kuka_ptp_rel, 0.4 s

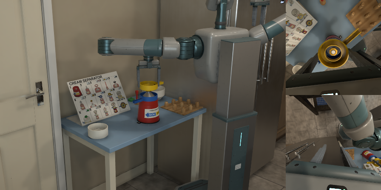R joints 51 135 2 131 154 -108 31, 132 -396 619, 0 0 -100, 0 100 0, 60. L joints 92 59 -100 140 -95 83 61, 402 263 235, 0 -1 -100, -35 -94 1, 119. Torso joints 783. Base. Camera -1439 1388 883, 82 -48 -32, -51 -86 0

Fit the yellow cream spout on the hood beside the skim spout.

R: PTP_REL {A1 0.07, A2 -0.03, A3 -0.05, A4 0.01, A5 -0.01, A6 -0.03, A7 0.00}
L: PTP_REL {A1 -4.29, A2 -0.38, A3 -1.52, A4 -1.01, A5 -5.34, A6 -1.78, A7 0.10}
L: GRIP(112.0)
